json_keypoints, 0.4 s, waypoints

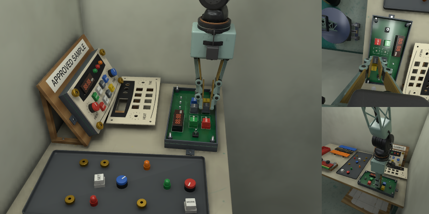R 660 -183 65, 0 0 -100, 100 0 0, 21. Base. Camera 706 673 604, 10 -83 -56, -99 -12 0
{"arm": {"points": [660.6, -183.0, 184.8, 639.8, -182.7, 64.9, 680.3, -182.7, 64.8]}, "base": [0.0, 0.0, 0.000]}

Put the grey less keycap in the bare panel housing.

{"arm": {"points": [659.6, -183.3, 167.0, 643.8, -183.1, 47.1, 674.6, -183.1, 47.0]}}
